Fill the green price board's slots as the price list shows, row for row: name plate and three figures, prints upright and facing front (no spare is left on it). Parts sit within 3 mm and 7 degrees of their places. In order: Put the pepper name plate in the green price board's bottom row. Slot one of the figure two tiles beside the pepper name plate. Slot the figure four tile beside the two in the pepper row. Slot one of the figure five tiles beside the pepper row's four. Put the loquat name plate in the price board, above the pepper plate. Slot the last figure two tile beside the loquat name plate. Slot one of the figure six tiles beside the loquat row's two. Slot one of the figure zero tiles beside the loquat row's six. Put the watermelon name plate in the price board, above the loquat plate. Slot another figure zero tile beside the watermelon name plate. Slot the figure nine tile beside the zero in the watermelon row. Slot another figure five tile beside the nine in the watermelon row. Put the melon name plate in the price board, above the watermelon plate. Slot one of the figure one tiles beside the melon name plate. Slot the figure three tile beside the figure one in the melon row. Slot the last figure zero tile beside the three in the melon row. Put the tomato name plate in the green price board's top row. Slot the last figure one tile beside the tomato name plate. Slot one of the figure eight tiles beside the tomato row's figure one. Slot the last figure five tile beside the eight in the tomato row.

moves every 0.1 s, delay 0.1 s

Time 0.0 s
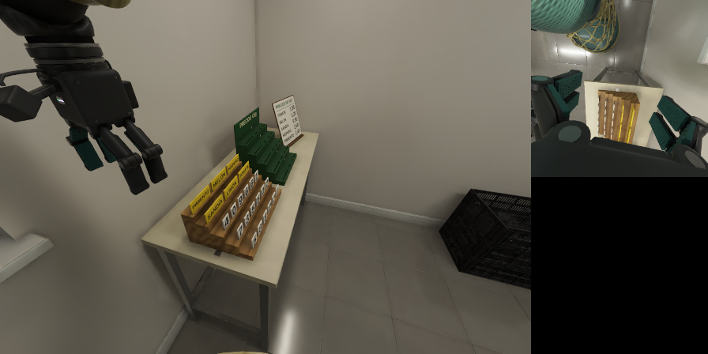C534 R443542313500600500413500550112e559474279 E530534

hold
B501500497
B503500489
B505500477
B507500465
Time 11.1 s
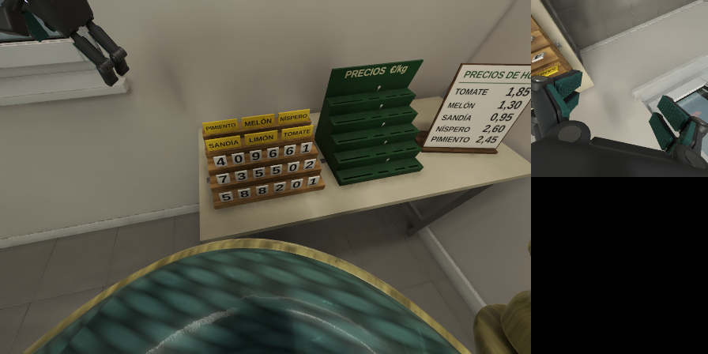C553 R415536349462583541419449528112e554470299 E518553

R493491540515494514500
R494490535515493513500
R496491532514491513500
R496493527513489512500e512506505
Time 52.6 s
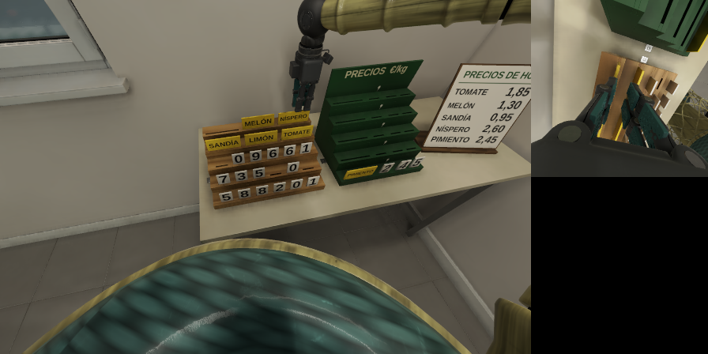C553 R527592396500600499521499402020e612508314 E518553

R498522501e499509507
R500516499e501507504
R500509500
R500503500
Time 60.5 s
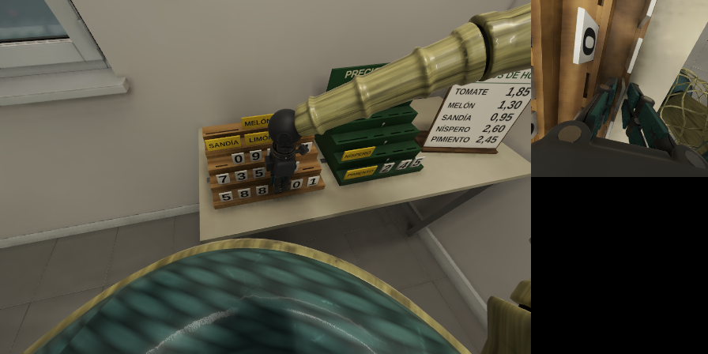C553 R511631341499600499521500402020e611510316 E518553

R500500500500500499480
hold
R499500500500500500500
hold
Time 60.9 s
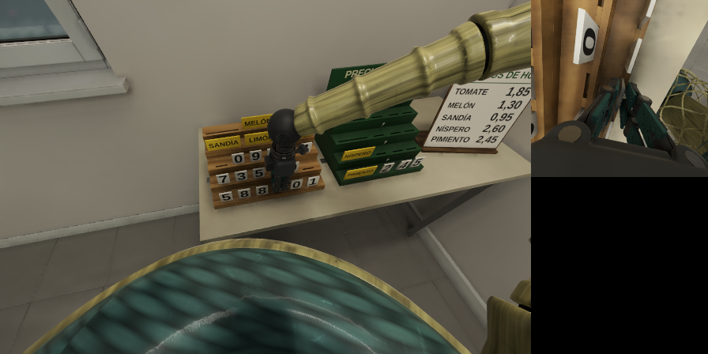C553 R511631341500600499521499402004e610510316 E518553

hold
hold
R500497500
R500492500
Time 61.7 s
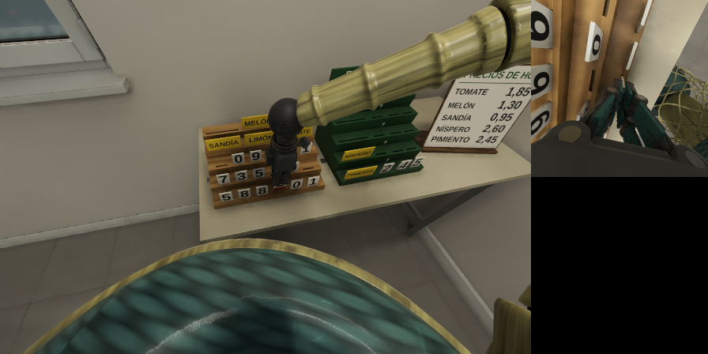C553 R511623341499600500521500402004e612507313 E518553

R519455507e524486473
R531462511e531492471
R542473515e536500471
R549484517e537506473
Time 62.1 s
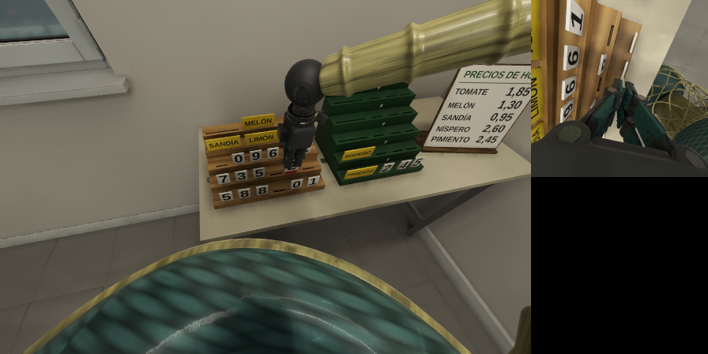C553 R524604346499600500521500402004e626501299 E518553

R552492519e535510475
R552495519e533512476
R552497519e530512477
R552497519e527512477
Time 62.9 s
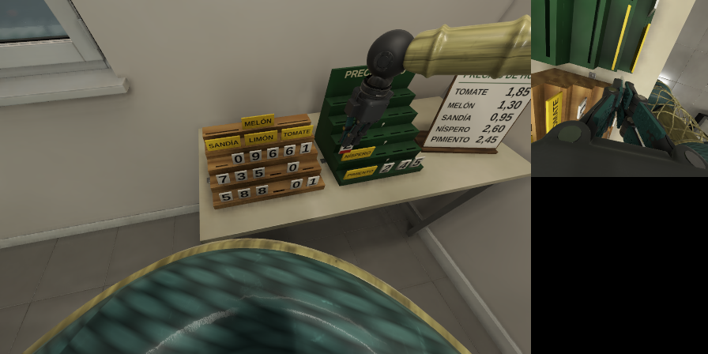C553 R566599361498600499521499402004e649511281 E518553

R552497519e516511484
R553497519e514511486
R552501519e513512488
R550507518e511513492
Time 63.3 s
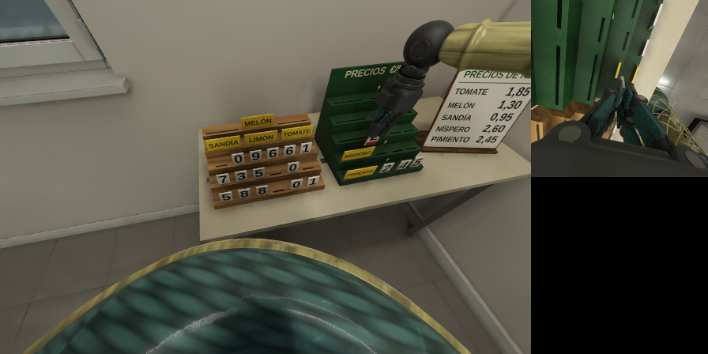C553 R589598369498600499521499402004e657516273 E518553

R543516516e509514496
R531527512500500500500e507516501
R518532507e504515505
R508530503500500499500e503512505
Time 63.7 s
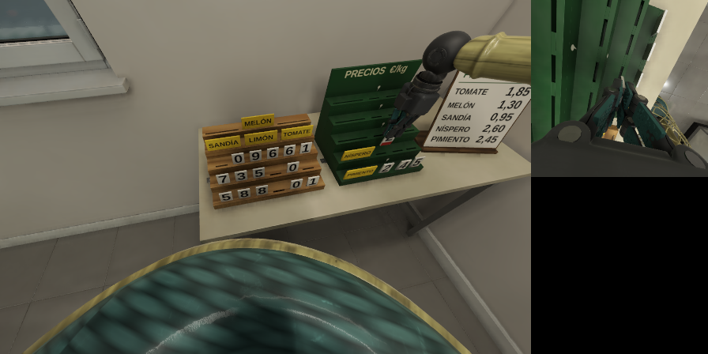C553 R605606375498600499521499402004e661523271 E518553

R502522501
R499514500
R499508500
hold
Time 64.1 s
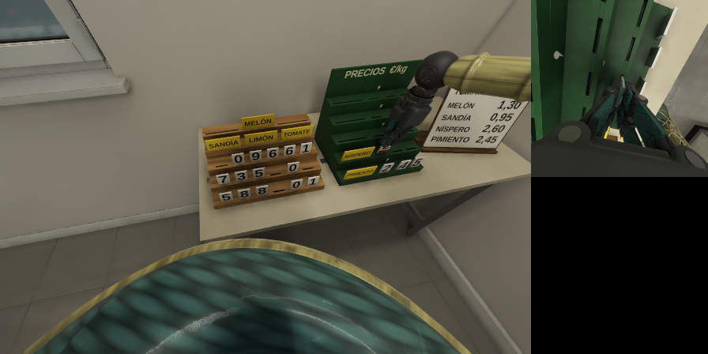C553 R607615375499600499521499402004e662527273 E518553

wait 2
R499500500
R499502500500500499500
R499504500
R500507500
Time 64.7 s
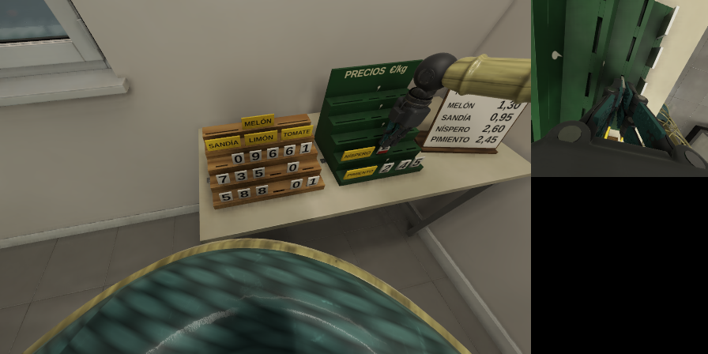C553 R607616375499600499521499402004e662527273 E518553

R500510499
R500512499
R499508500
hold
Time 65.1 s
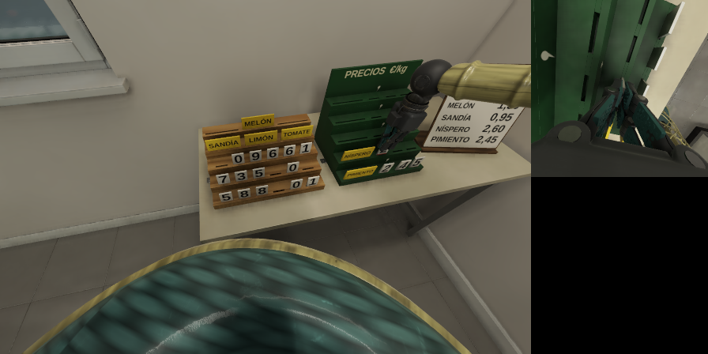C553 R607620375500600499521499402004e662528274 E518553

hold
hold
R500500500500500500514
hold
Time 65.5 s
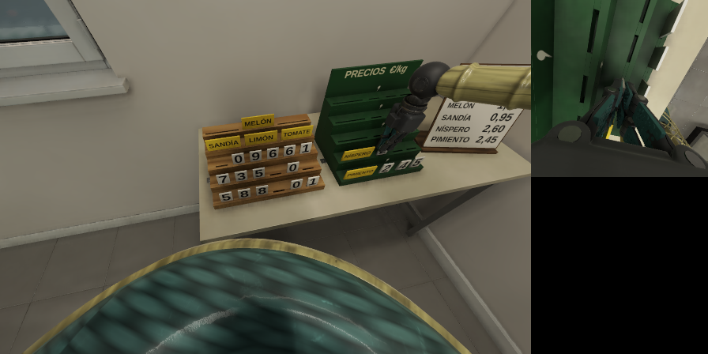C553 R607620375500600499521499402004e662528274 E518553

hold
hold
R499499500
R499495500
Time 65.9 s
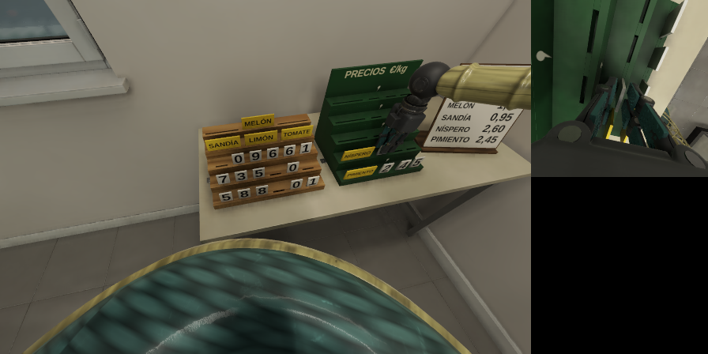C553 R607621375500600499521499402020e662528274 E518553

R499489500e501499497
R498480500
R494473499
R480474499
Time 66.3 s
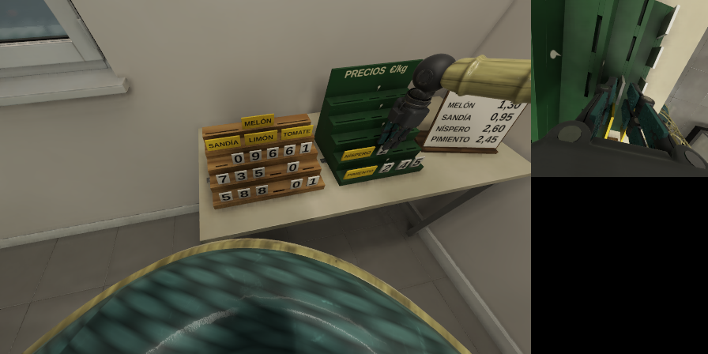C553 R605613375500600499521499402020e661525273 E518553

R465481498e489487510
R454488498e486489516
R448493497e482488520
R445496496e479488523
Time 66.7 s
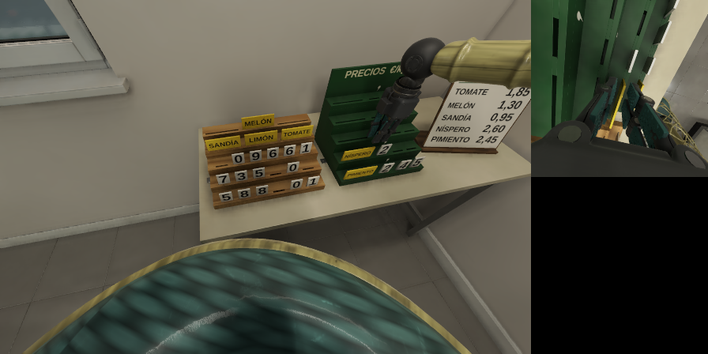C553 R591607375500600499520499402020e657521277 E518553

R445496496e478489524
R445497497e477489524
R445498497e475489525
R445497497e474489525
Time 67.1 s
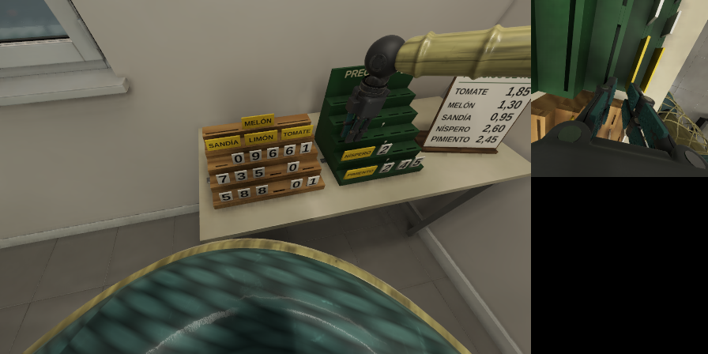C553 R567606373500600499520499402020e647515287 E518553

R445497496e473490524
R445498496501500501500e470491524
R446498497e469491524
R446498497e467492524
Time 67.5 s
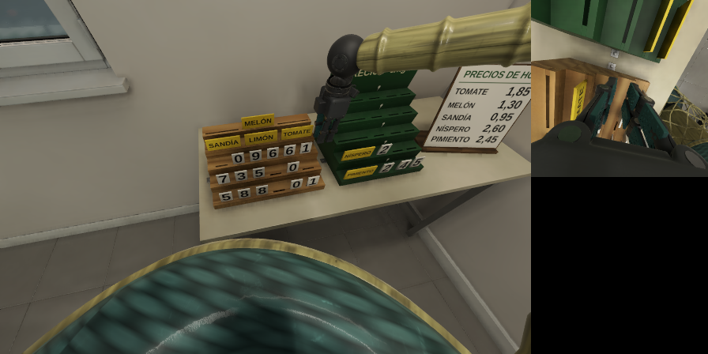C553 R543605371500600499520499402020e635511298 E518553

R448501497e467494524
R456508497e471499522
R467515497
R482522498
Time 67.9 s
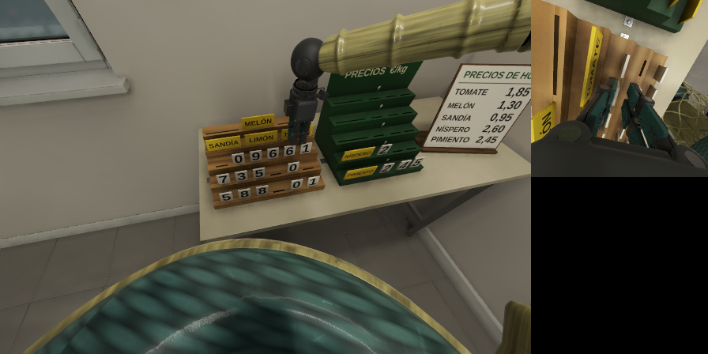C553 R523607370500600499521499402020e621508309 E518553

R494524500
R499520500
R500512500
hold
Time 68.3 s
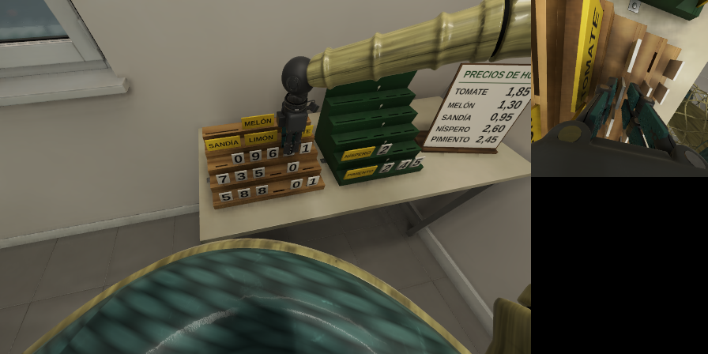C553 R520616370500600499520499402020e616511314 E518553

R500501500
hold
hold
R500500500500500500480
hold
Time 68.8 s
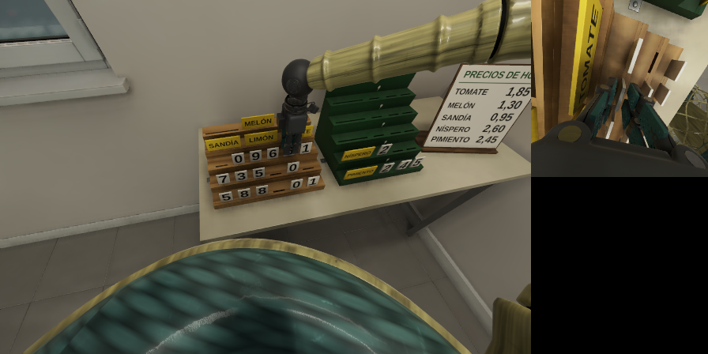C553 R520617370500600500520500402020e616511314 E518553

hold
hold
R500499500
R500494500e503501499
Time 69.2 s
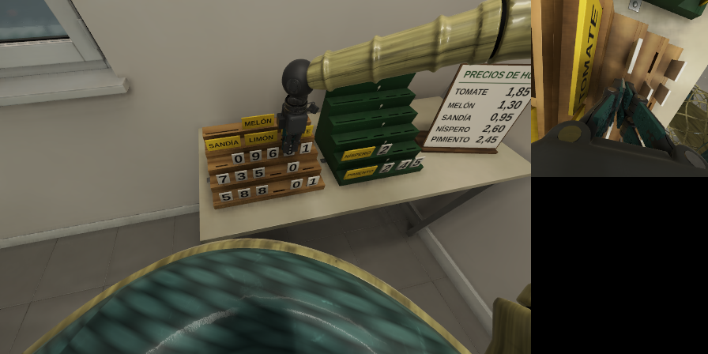C553 R520617370500600500520500402004e616511314 E518553

R500488500
R500478500
R501467500
R507457500e509486484
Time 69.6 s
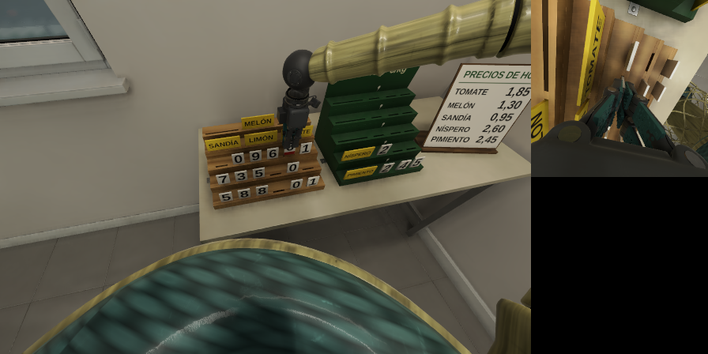C553 R520610370499600500520500402004e617510312 E518553

R516454501e515487480
R531462502e522491476
R543474504e529497474
R551488505e533505475
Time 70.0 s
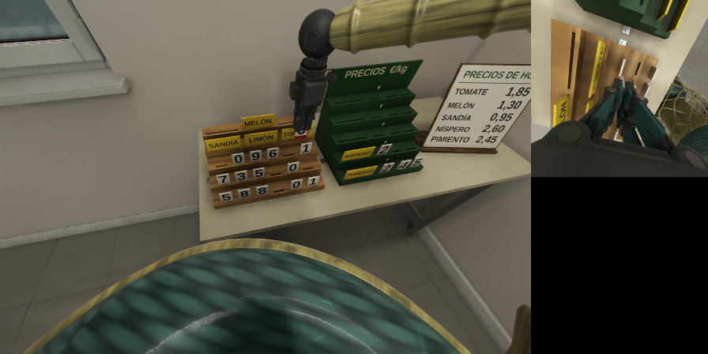C553 R530592371499600500521500402004e623504304 E518553

R555497505e533509476
R556503505e532511476
R556504505e530512477
R556504505e528513477
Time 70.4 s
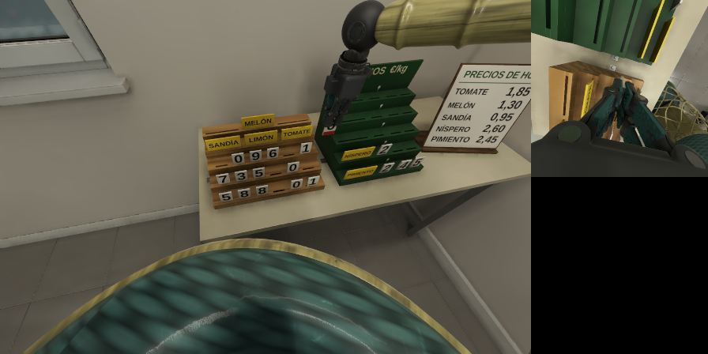C553 R553591373499600500521500402004e638507293 E518553

R556504505e526513477
R556504505e524513478
R556504505e523512478
R556505505499500499500e521513479
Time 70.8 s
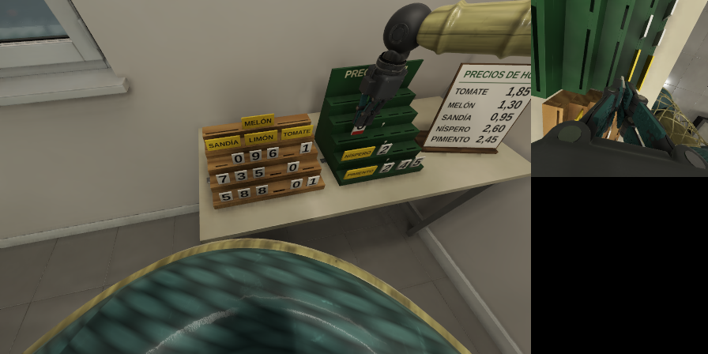C553 R578593375499600499521500402004e650513282 E518553

R556505505e519513480
R556505505e517512481
R555505505e516512482
R553510505e515514484
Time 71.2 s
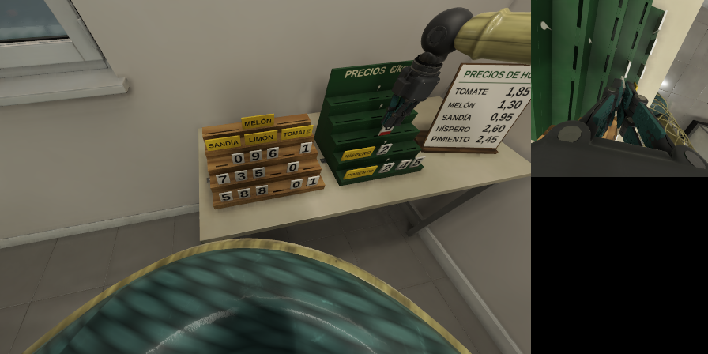C553 R605595377499600499521499402004e660520272 E518553

R550518505e513516488
R538527504e511518493
R525533502
R512532501
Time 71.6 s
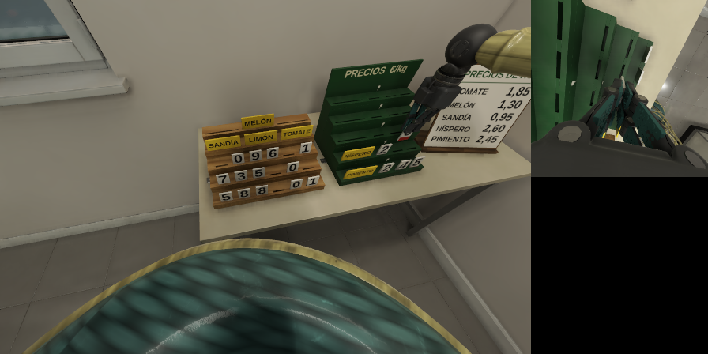C553 R621604379499600498520499402004e664526268 E518553

R504527500
R500518500
R499510500
R499505500
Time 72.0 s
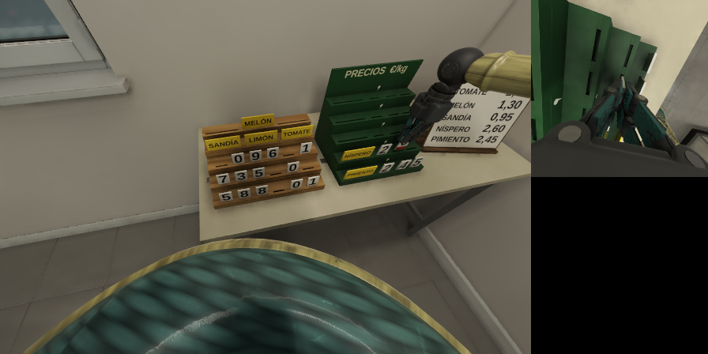C553 R624614379500600499521499402004e665530269 E518553

hold
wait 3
R500501500
R500504500501500500500
R499508500
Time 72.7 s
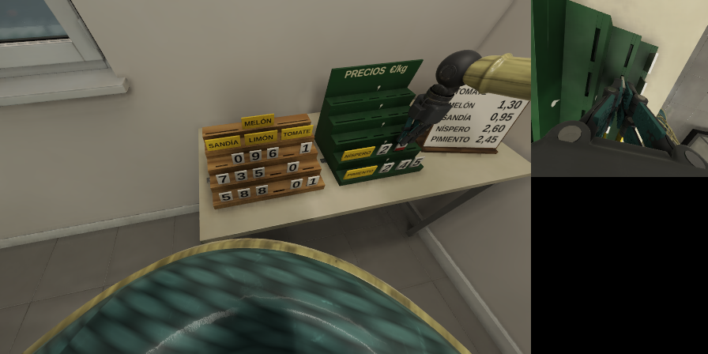C553 R624615379500600499521499402004e665531270 E518553

R499511500
R500511500e502507501
R500507500
hold
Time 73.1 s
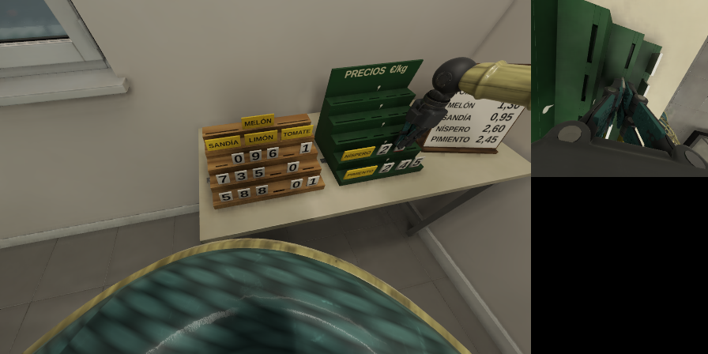C553 R624620379500600499521500402004e666533270 E518553

hold
R499500499500500500514
hold
hold
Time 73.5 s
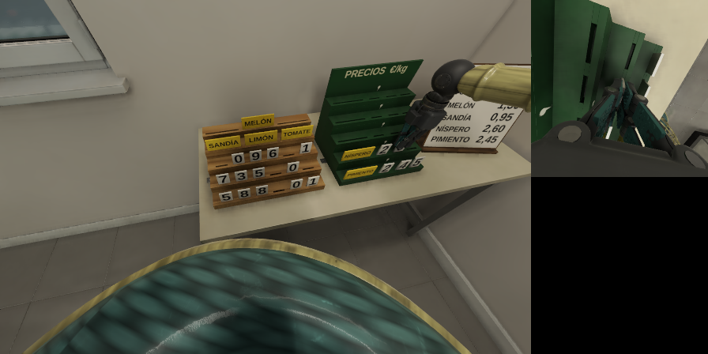C553 R624620379500600500521500402008e666533270 E518553

hold
R499498501
R500494500
R499489500
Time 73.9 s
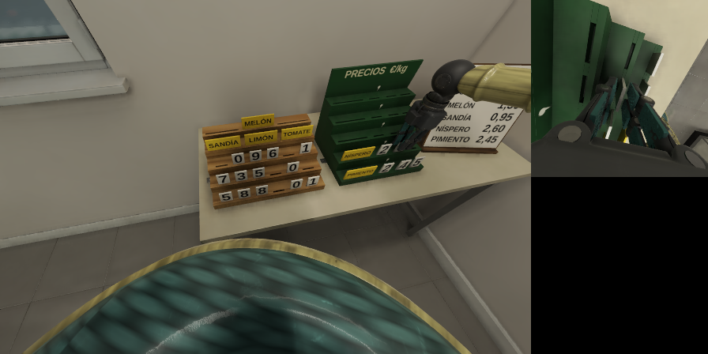C553 R624620379499600500521500402020e666533270 E518553

R497480499
R493473499
R479475496e496489500
R463484492e494491505
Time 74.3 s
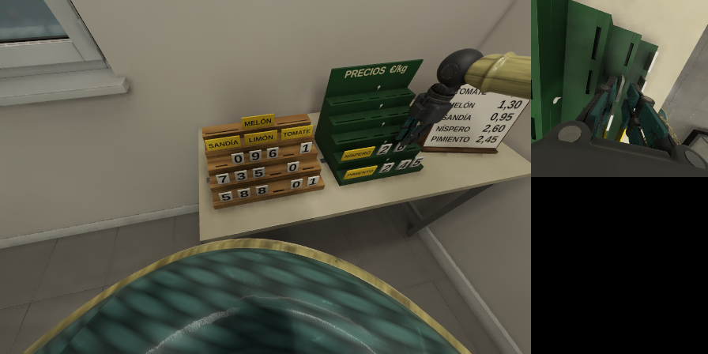C553 R623613379499600500521500402020e665529269 E518553

R452492490e491490510
R447497489e489489513
R444500488e487490516
R444502488e486490518
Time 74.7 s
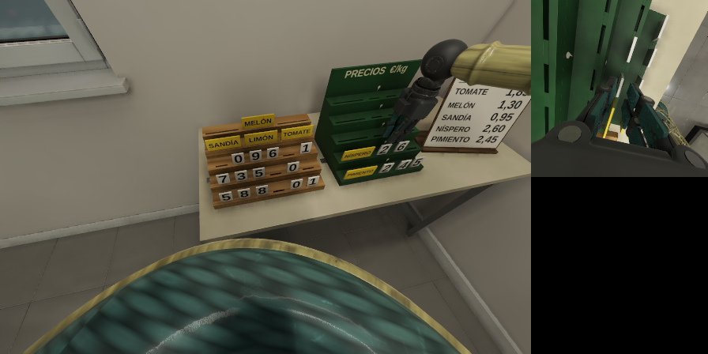C553 R604608375500600500521500402020e662525272 E518553

R444502488e484490520
R444501488e483490521
R444501488e481490522
R445501489e479490523
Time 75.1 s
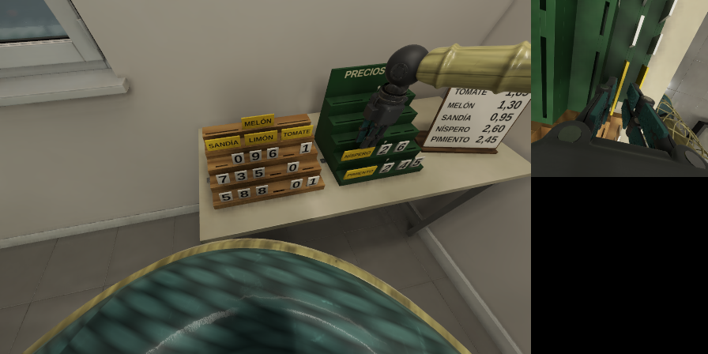C553 R580609369500600500521500402020e655520280 E518553

R445501488e477490524
R445501488e475490525
R445502488e472490526
R444502488e470491527
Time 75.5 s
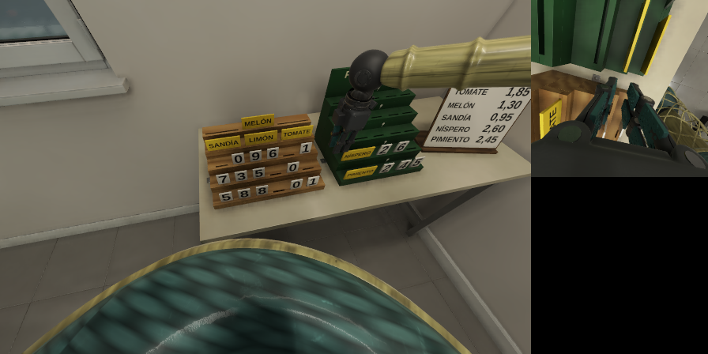C553 R553610364500600500520500402020e641514294 E518553

R445503489e468491527
R447505489e468493526
R453511490e470498525
R463517492
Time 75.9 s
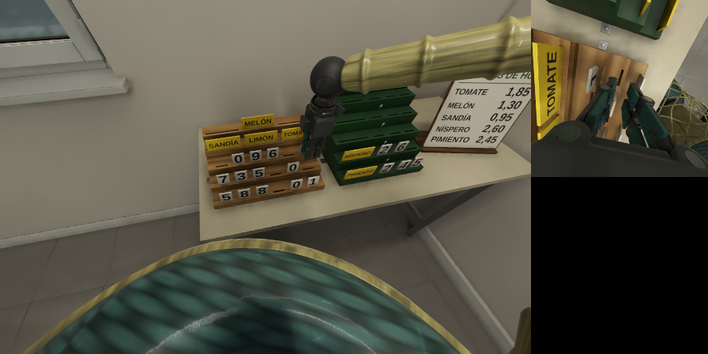C553 R533611359500600500520500402020e631511303 E518553

R480523496
R493526498
R499520500e500513508
R500512500e502509504
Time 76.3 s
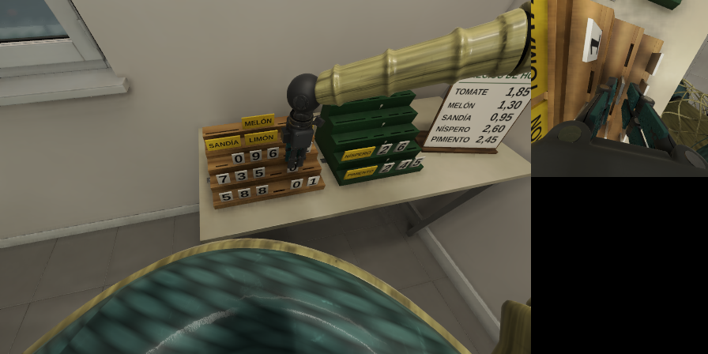C553 R523621357500600499520499402020e622513311 E518553

R500506500
hold
hold
hold
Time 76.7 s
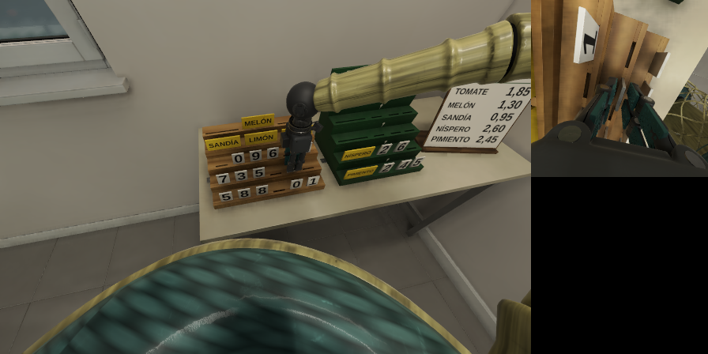C553 R523624357500600499520500402020e622515312 E518553

hold
R500500500500500500480
hold
hold
hold
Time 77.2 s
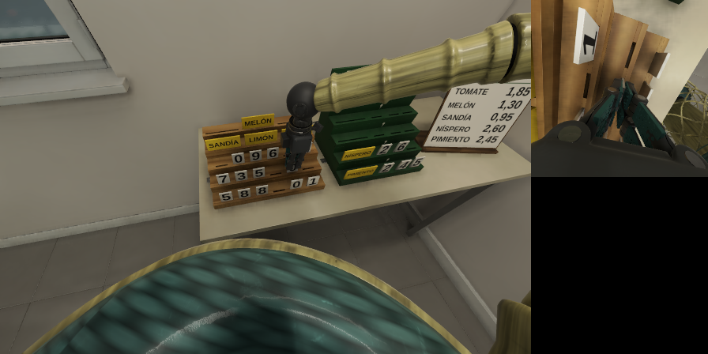C553 R523624357500600499520500402004e622515312 E518553

R500499500
R500495500
R500489500
R502481499
